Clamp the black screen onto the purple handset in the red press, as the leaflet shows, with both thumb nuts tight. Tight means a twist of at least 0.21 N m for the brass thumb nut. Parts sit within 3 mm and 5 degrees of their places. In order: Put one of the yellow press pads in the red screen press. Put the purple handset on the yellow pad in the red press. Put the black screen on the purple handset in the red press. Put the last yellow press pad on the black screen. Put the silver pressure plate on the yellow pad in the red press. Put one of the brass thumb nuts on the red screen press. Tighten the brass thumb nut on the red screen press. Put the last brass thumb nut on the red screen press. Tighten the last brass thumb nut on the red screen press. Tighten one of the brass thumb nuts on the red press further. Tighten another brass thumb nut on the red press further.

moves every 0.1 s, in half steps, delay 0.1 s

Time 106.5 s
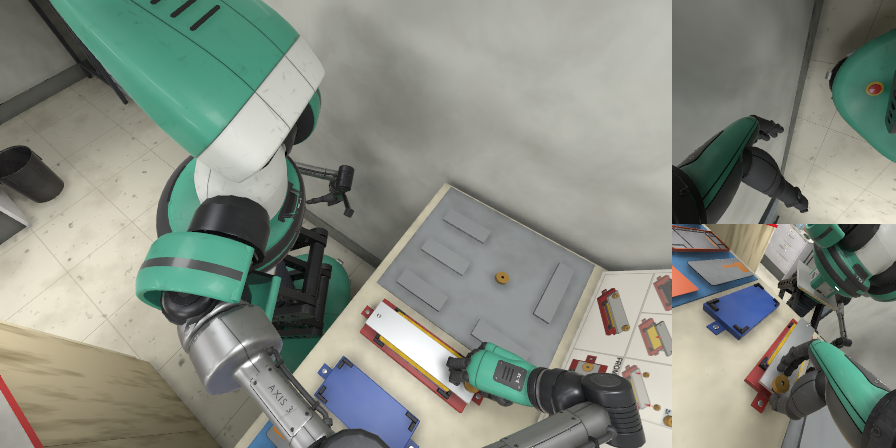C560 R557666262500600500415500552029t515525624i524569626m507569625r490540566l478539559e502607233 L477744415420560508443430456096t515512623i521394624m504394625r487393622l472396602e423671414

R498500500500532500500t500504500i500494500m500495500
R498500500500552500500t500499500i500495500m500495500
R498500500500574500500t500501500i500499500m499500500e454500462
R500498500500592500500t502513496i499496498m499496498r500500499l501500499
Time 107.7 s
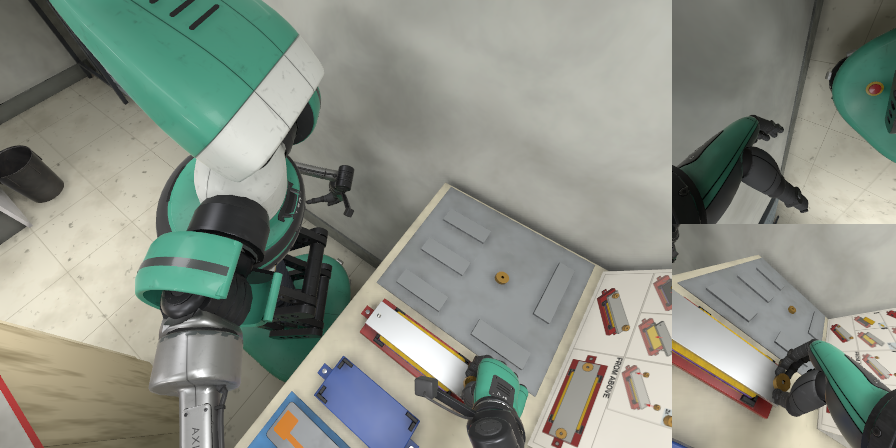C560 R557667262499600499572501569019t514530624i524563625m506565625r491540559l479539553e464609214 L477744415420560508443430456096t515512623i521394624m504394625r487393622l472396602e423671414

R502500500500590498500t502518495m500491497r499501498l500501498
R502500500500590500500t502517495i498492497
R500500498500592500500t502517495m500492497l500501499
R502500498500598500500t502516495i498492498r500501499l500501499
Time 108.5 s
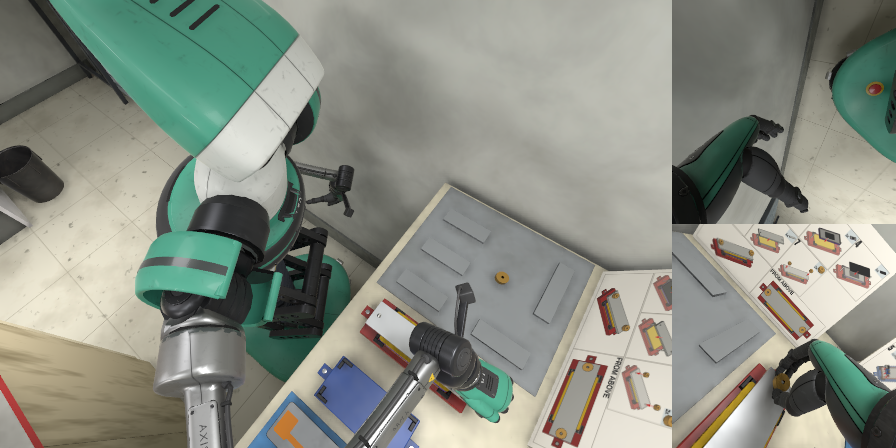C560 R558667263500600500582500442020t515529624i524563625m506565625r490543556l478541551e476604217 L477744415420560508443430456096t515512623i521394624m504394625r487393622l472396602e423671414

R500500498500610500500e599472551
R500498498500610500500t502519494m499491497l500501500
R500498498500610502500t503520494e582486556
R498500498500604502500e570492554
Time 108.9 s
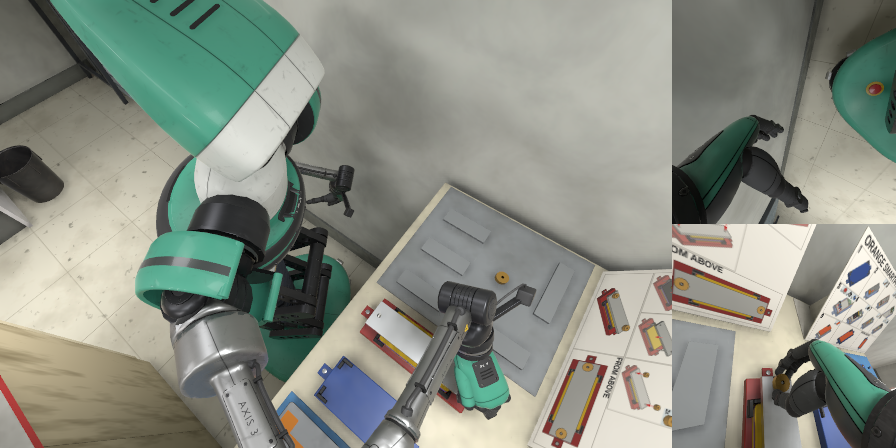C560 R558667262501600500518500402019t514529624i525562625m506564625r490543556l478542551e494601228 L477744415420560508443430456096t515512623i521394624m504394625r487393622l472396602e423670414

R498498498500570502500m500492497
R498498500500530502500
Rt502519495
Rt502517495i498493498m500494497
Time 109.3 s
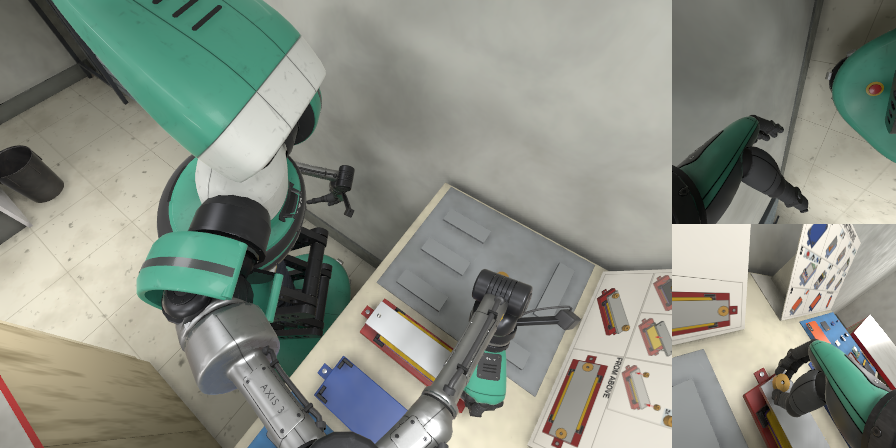C560 R558667262500600500486500401019t515529624i525562625m506564625r490543556l478542551e500600232 L477744415420560508443430456096t515512623i521394624m504394625r487393622l472396602e423671414

Rt501514496i498494498m500495498
Rt501506498i499498499m500498499
R498498498t500499500i501500500m500500501
R498496500t500499500i501501500m500501500
R498494500t500499500i500502500m500502500
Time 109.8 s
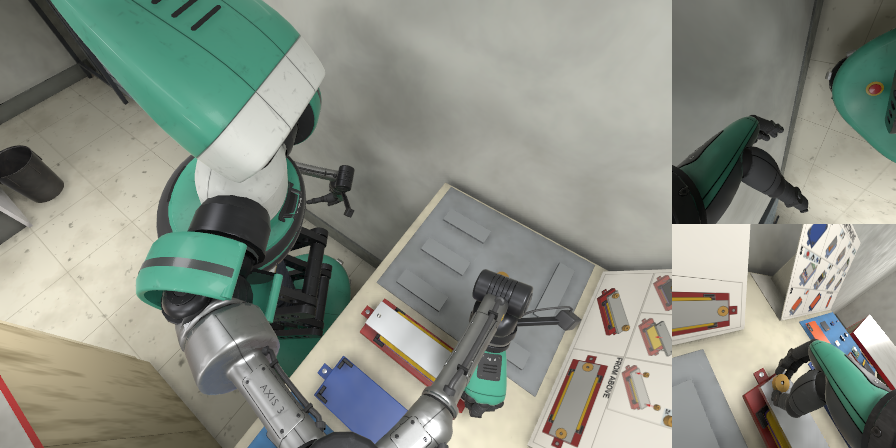C560 R558666262500600500487500401023t515526624i525563625m506565625r490543556l478542551e500600232 L477744415420560508443430456096t515512623i521394624m504394625r487393622l472396602e423671414

R501486504t500499500i500503500m500503500e501480506
R505476509t500496500i500506500m500505500r500500501l500500501e502468511
R512472522500490500500t500490500i500511500m500510500r500497503l500498503e507470517
R518480536500478500500t500492500i499510500r500498506l501497504e515482521
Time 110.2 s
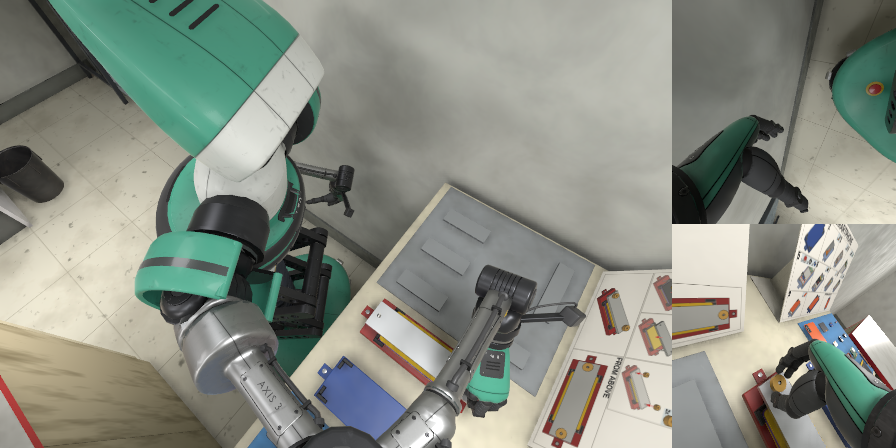C560 R559662264500600500489500401034t515522624i525570625m506571625r490542557l478542552e500595234 L477744415420560508443430456096t515512623i521394624m504394625r487393622l472396602e423671413

R522488540500468500500r500499504l501499503
R520494536500462500500r500500503l500500502
R519498534500460500500r500500502l500500502
R519498534500458498500r500500502
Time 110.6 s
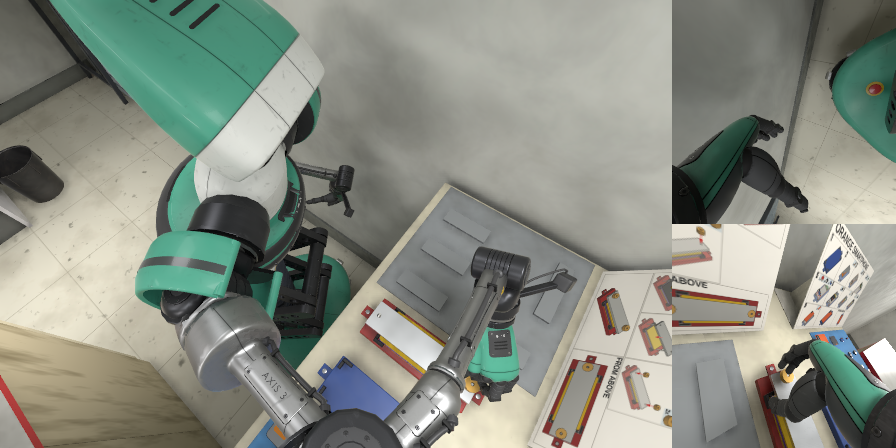C560 R563661272500600500514500401045t515517624i524577625m506576625r490541562l478540556e502594237 L477744415420560508443430456096t515512623i521394624m504394625r487393622l472396602e423671413

R519498534500458498500r500500502l500500502
R519498534500460498500r500500502
R519498534500460500500r500500502l501500502e501494504
R518500536500460500500r500500502e501492504
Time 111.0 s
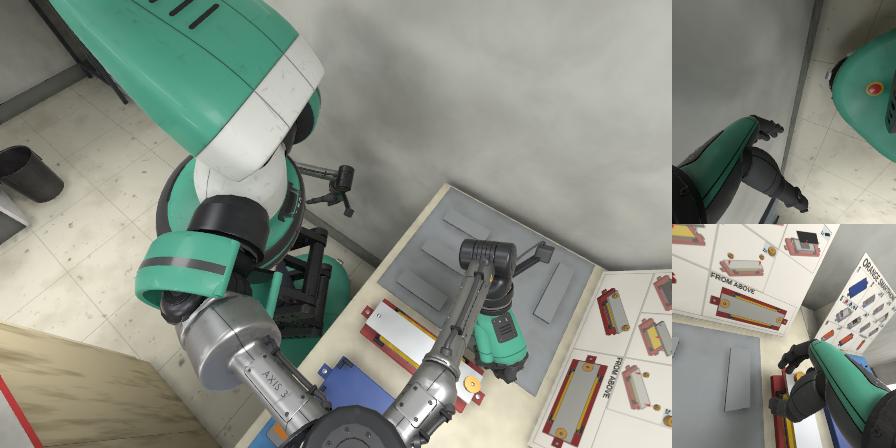C560 R567661279500600500542500409045t515517624i524577625m506576625r490541565l478540558e503593238 L477744415420560508443430456096t515512623i521394624m504394625r487393622l472396602e423671413

R519500534500460498500e500504498
R519498534500460498500l500499501
R517502533500460500500
R518500536500460500500
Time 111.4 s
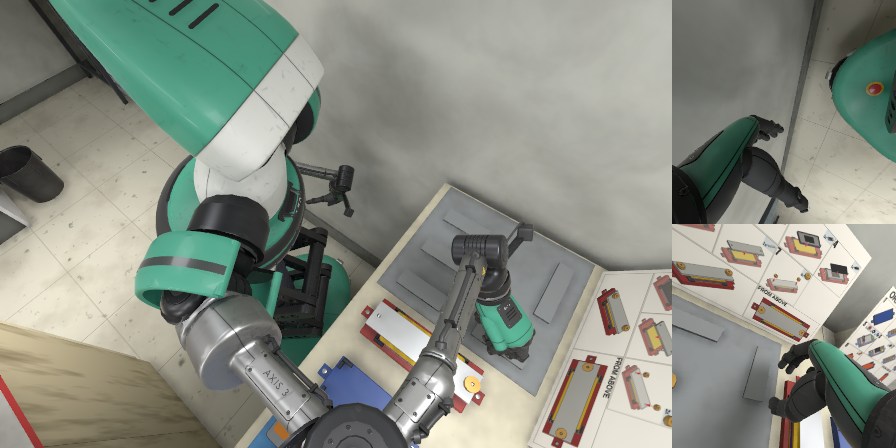C560 R571661286501600499566499425045t515517624i524577625m506576625r490541566l479539559e503594238 L477744415420560508443430456096t515512623i521394624m504394625r487393622l472396602e423670413

R519500534500458500500
R519500534502458498500
R517498533502460498500
R517498533500460498500e498498500
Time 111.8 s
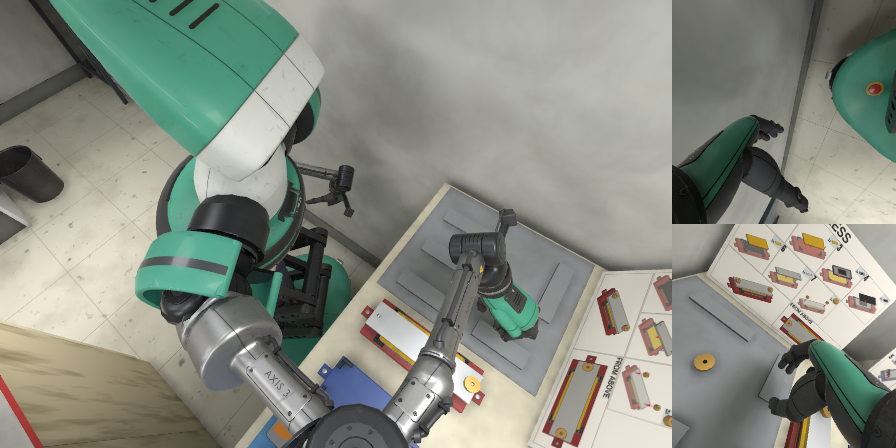C560 R574661293501600500585499448045t515517624i524577625m506576625r490541566l478539559e503595238 L477744415420560508443430456096t515512623i521394624m504394625r487393622l472396602e423670413

R519498534500460500500e502496502
R521500534500460500500e502500502
R519500534500460500500
R519500534500460498500
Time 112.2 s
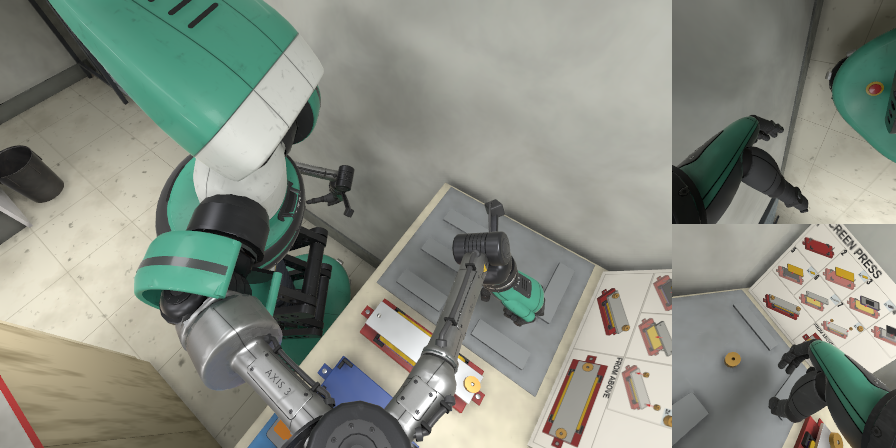C560 R578661300500600499597499474045t515517624i524577625m506576625r490541566l478539559e504595238 L477744415420560508443430456096t515512623i521394624m504394625r487393622l472396602e423670413

R519500534502460498500
R517504533502460498500
R517506531500460500500
R519506532500460500500e507502507
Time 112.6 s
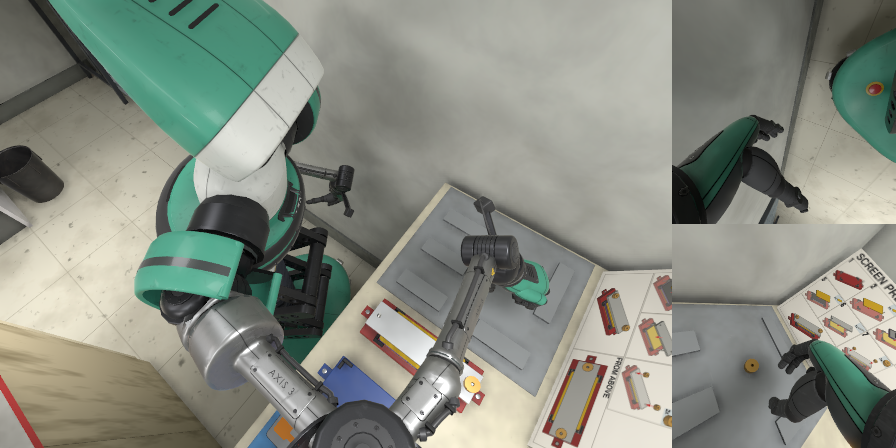C560 R582662307501600500600499503045t515517624i524577625m506576625r490541566l478539559e505597239 L477744415420560508443430456096t515512623i521394624m504394625r487393622l472396602e423670413

R519508534500460500500
R518510536502460498500
R518514536502470498500
R517514531500484500500
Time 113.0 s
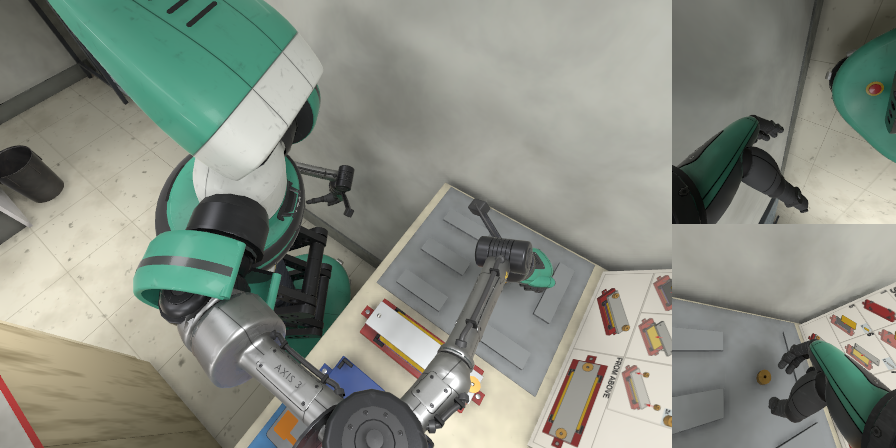C560 R586664314501600501596499529045t515517624i524577625m506576625r490541566l478539559e508599242 L477744415420560508443430456096t515512623i521394624m504394625r487393622l472396602e423670413

R511510520500494500500
R505502509
hold
hold
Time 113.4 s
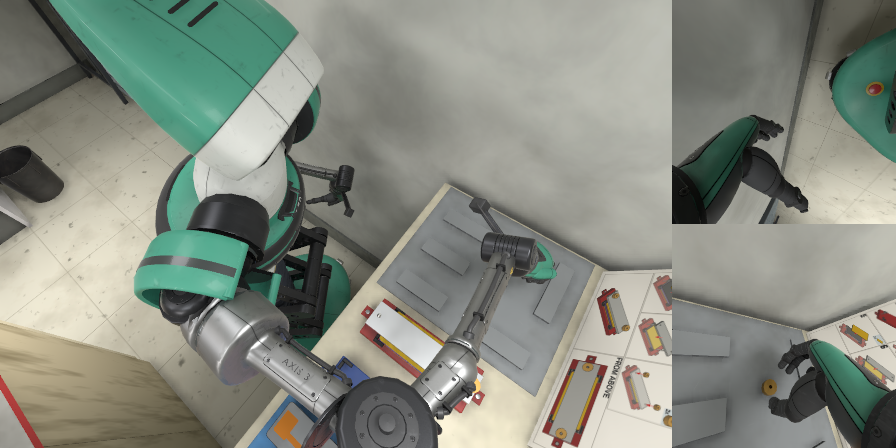C560 R587665317501600501595499532045t515517624i524577625m506576625r490541566l478539559e510600244 L477744415420560508443430456096t515512623i521394624m504394625r487393622l472396602e423670413

hold
R500500500
R500506502
R500520502
R499532504
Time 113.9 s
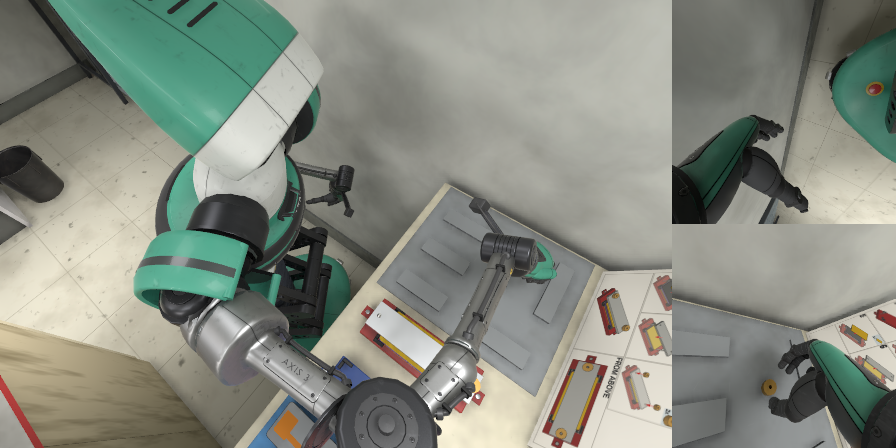C560 R587666317501600501595499532045t515517624i524577625m506576625r490541566l478539559e510600244 L477744415420560508443430456096t515512623i521394624m504394625r487393622l472396602e423670413

R500538502
R500534502
R500524502
R498514502
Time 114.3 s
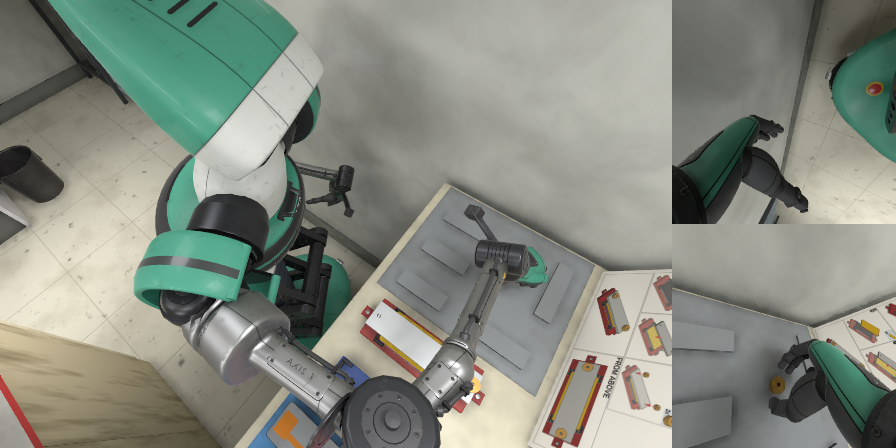C560 R588673318501600501595499532045t515517624i524577625m506576625r490541566l478539559e511604245 L477744415420560508443430456096t515512623i521394624m504394625r487393622l472396602e423670413

Re502496502
hold
hold
hold
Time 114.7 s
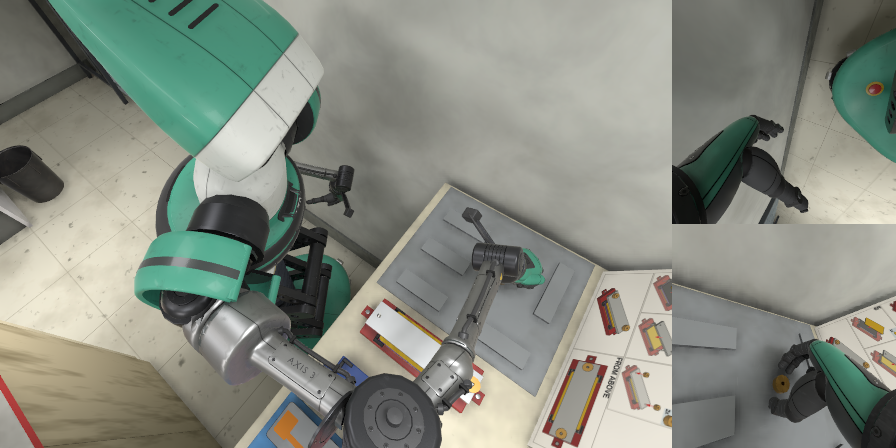C560 R587674318501600501595499532045t515517624i524577625m506576625r490541566l478539559e511603245 L477744415420560508443430456096t515512623i521394624m504394625r487393622l472396602e423670413

hold
R500500498t500502500i500499500m500498500
Rt500505500i500496500m500495500
R500502500
Rt500505500i500496500m500495500
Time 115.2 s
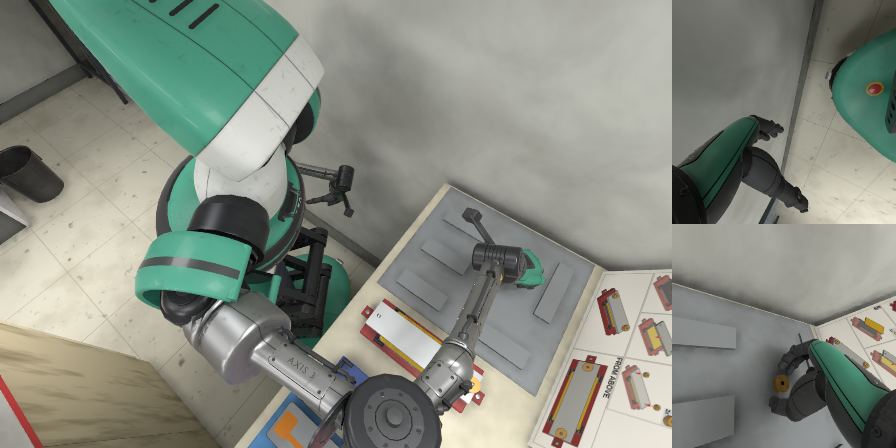C560 R587674318501600501595499532037t515521624i524573625m506572625r490541566l478539559e511603245 L477744415420560508443430456096t515512623i521394624m504394625r487393622l472396602e423670413

Rt500504500i500496500m500495500
Rt500504500i500496500m500495500
Rt500504500i500496500m500495500
Rt500504500i500496500m500495500
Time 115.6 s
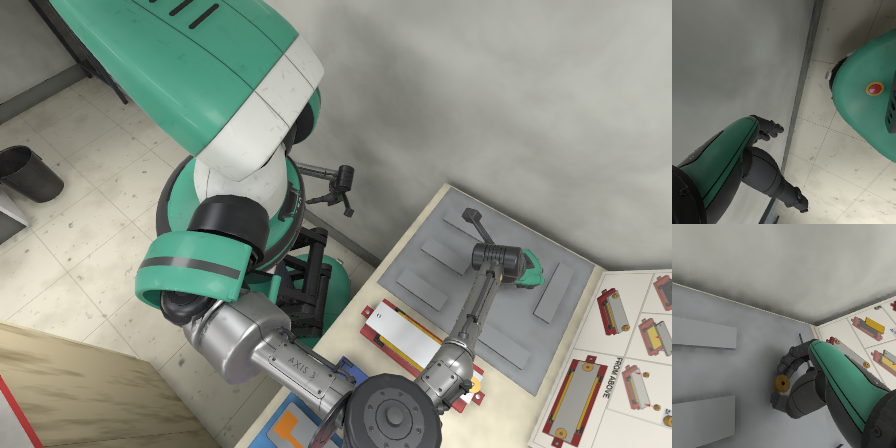C560 R587674318501600501595499532028t515525624i524569625m506567625r490541566l478539559e511603245 L477744415420560508443430456096t515512623i521394624m504394625r487393622l472396602e423670413

Rt500504500i500496500m500495500
Rt500500499i500496501m501500500
Rt500499500i500496501
Ri500495500
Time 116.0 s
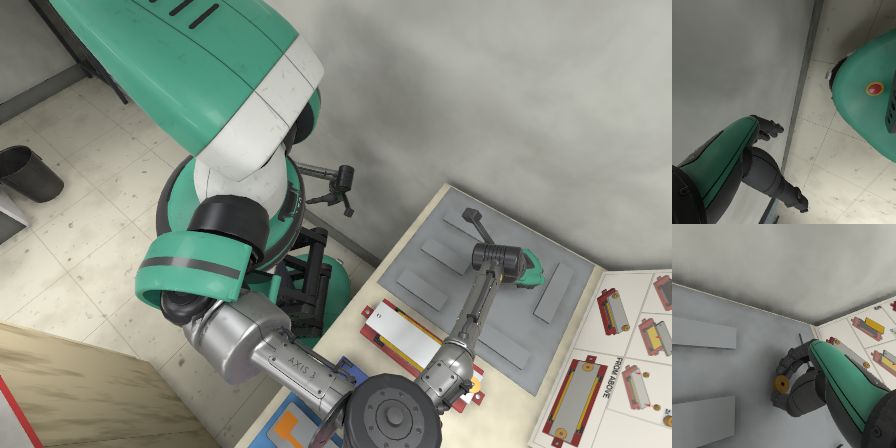C560 R587674318501600501595499532024t515526624i524564626m507566626r490541566l478539559e511603245 L477744415420560508443430456096t515512623i521394624m504394625r487393622l472396602e423670413

R500498500i500493499
R500492500i500493500
R500482500t501505499i499498499m499497499
R500466500t501511498i499498499m499495499r500500498l501501498
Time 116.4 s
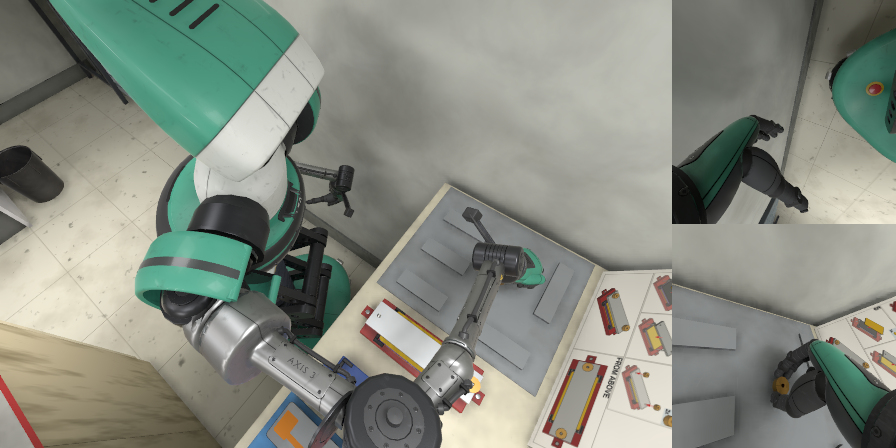C560 R587673318501600501595499532021t515526625i524558626m507565625r490541566l478539559e511603245 L477744415420560508443430456096t515512623i521394624m504394625r487393622l472396602e423670413

R496450497t501509498r500500497
R482436489500498500500t500507498i500497499m500496499r500500497l501501497
R467432480500494500500t500506499i500496499m500496499r500500497e469470468
R454452472500484500500t499499502i500497501m500497501r500500503l500499503e460478459
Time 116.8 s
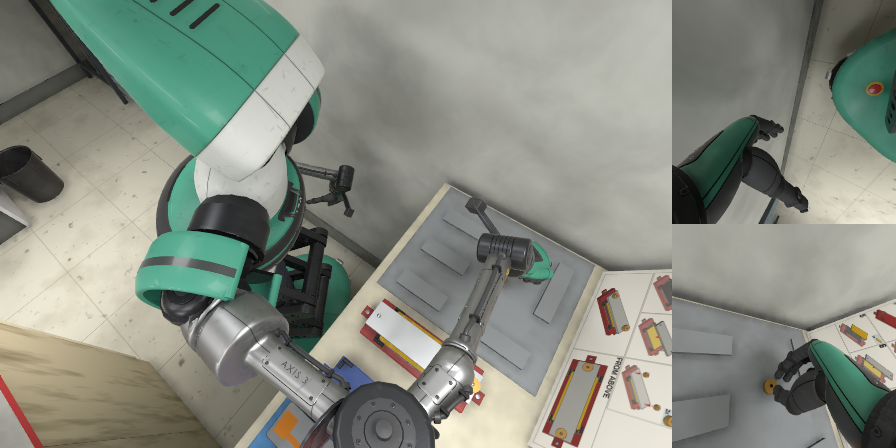C560 R584661316502600501594498533006t516536622i523555624m506560624r490541563l479540556e507598241 L477744415420560508443430456096t515512623i521394624m504394625r487393622l472396602e423671413

R448478469500472502500t499498502m500497501l500499503
R448494469500464502500t499500502i500497501m500497501
R450500469500462502500t500504500i500496500m500495500r500500501
R450502469500462502500t500505500m500495500
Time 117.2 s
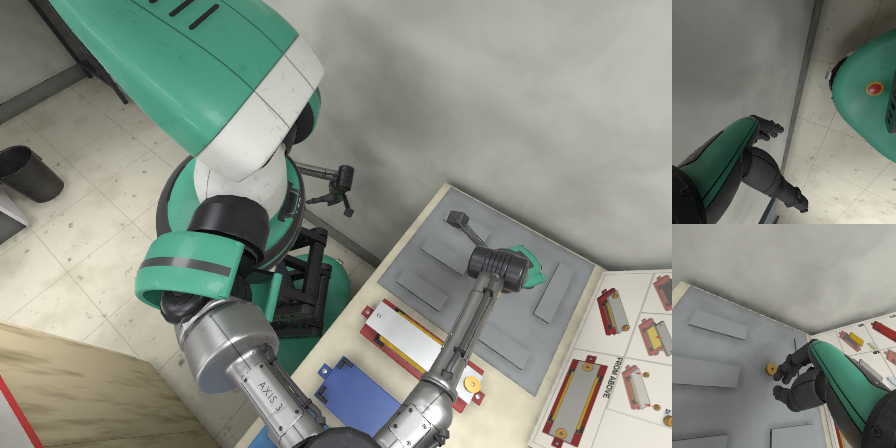C560 R574658309501600500585499553003t515536625i524552626m506555625r490541566l479539559e498599231 L477744415420560508443430456096t515512623i521394624m504394625r487393622l472396602e423671413

R450500469500462502500t500506500m500495500
R448500471500462502500
R448500471500462502500t500501500i500499500m500499500
R450502469500462502500t501508497i499496498m500496498r500500499l500500499
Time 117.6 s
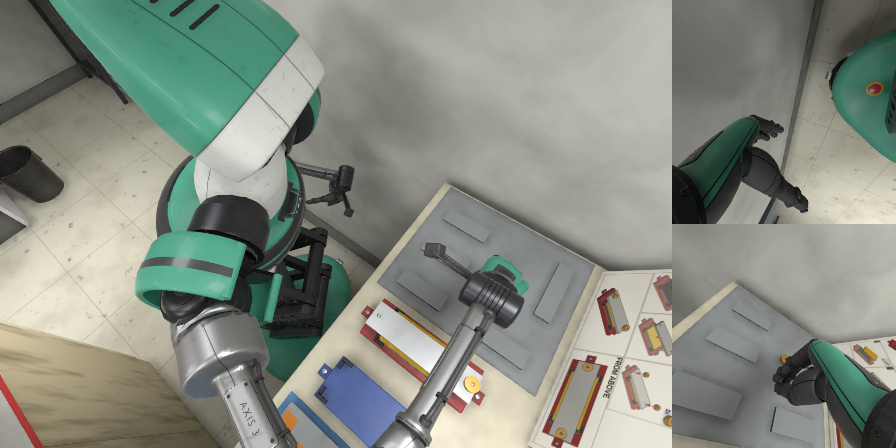C560 R563658303501600500567499574000t515540625i524551626m506551626r490540566l479539559e489603224 L477744415420560508443430456096t515512623i521394624m504394625r487393622l472396602e423671414

R450502469500462502500t501513495i498493497m500493497r500500497l500500498e460514475
R450500469500462502500t502517493i498492496m499492496l501500497e463512480
R450500469500462502500r500500497e464512482
R450502469500464502500m499493496r500500497l501501497e466512484
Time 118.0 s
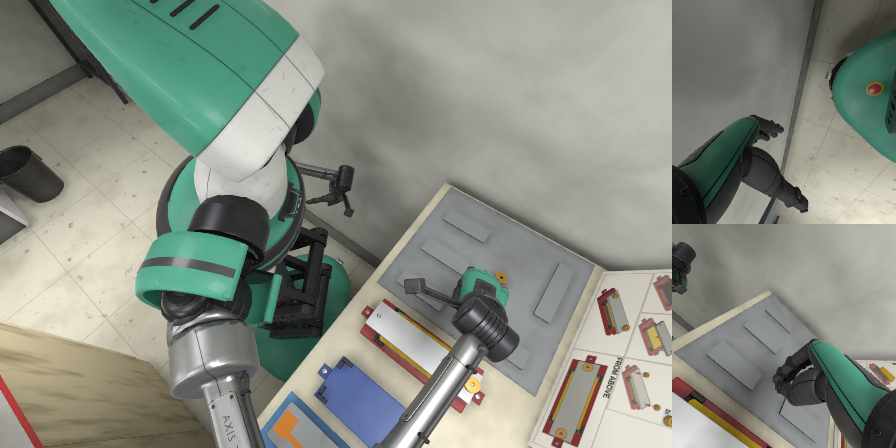C560 R553658297501600500545500589000t515543623i524549625m505549625r490540563l479539557e481605219 L477744415420560508443430456096t515512623i521394624m504394625r487393622l472396602e423670414

R452504472500466502500r500500497
R460506475500472502500r500500497l500500498
R471506481500472502500r500500497l500500498
R486504489500450502500l500500498
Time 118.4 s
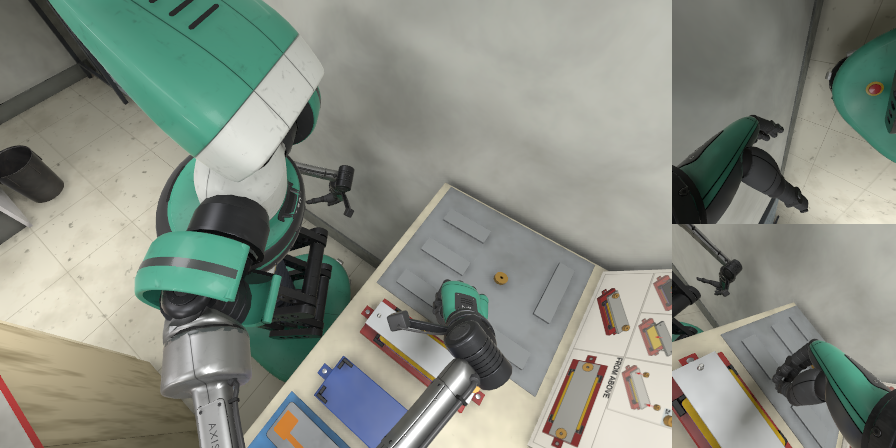C560 R545659292501600500525500597000t515543623i524549625m506549625r490540560l479540554e475608217 L477744415420560508443430456096t515512623i521394624m504394625r487393622l472396602e423671413

R497500495500422502500r500501497l500501498
R502500500500406502500e574498533
R502500500500402502500l500501499
R502500498500402502500r499501499l500501499
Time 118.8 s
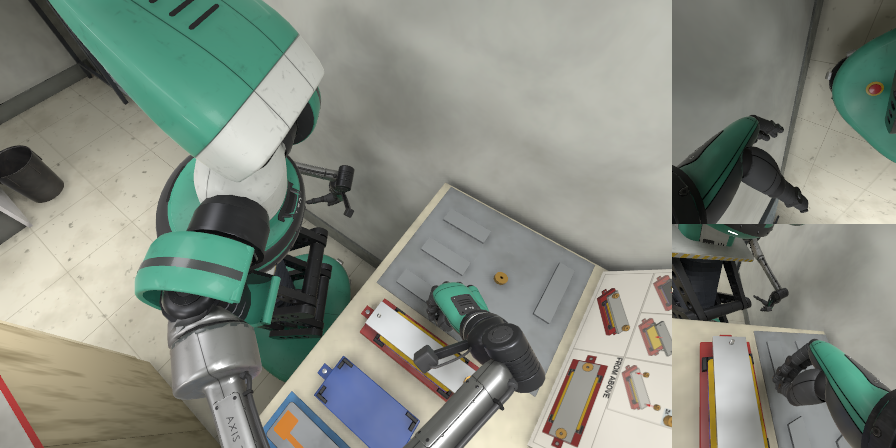C560 R544659291500600500466500594000t515543623i524549625m506549625r491541557l479541552e487608222 L477744415420560508443430456096t515512623i521394624m504394625r487393622l472396602e423671413

R502500500500400502500e578496554
R502500500498400500500r499501499
R502500500498402500500r500502499l500501500
R502500500498402502500e556492556
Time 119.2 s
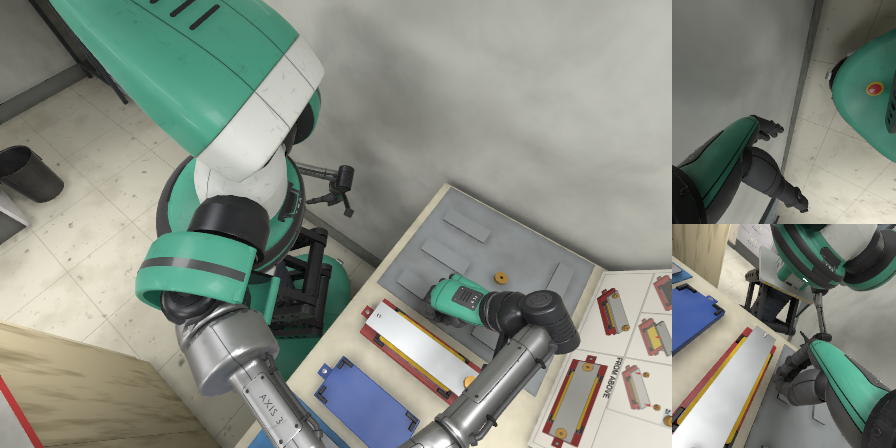C560 R545659291500600501413500550000t515543623i524549625m506549625r490542556l478542551e501608233 L477744415420560508443430456096t515512623i521394624m504394625r487393622l472396602e423671414

R502500500498408502500e546482552
R502498500498440500500
R500500500498476500500
hold
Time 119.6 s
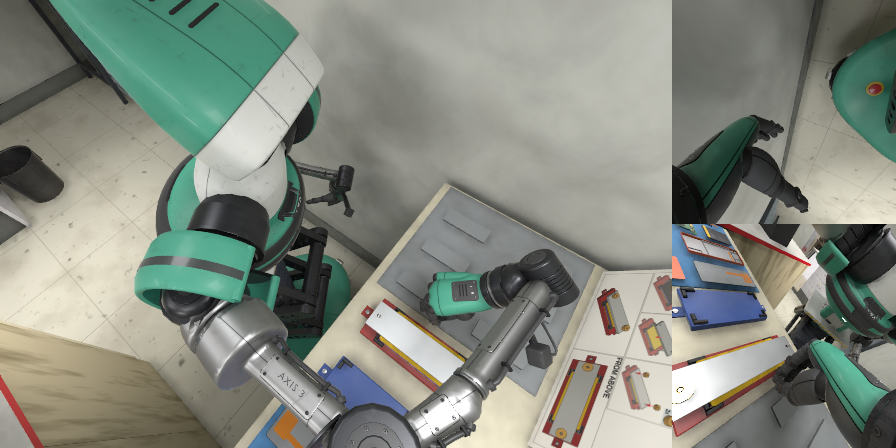C560 R545659291500600501400500508000t515543623i524549625m506549625r490543556l478542551e508606239 L477744415420560508443430456096t515512623i521394624m504394625r487393622l472396602e423670413

hold
hold
B491500500
B476500500
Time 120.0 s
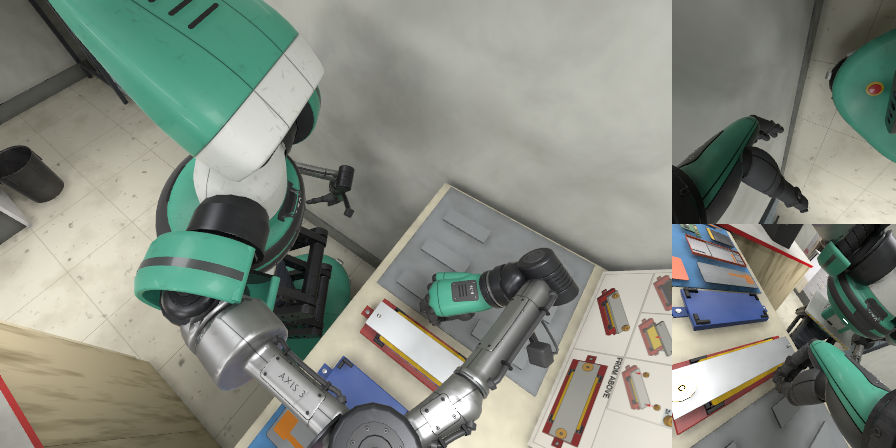C560 R545660291499600500400499508000t515543623i524549625m506549625r490543556l478542551e507606240 L477744415420560508444430456096t515512623i521394624m504394625r487393622l472396602e422670414

R494496501 B460500500
B451500500
B449500500
B455500500
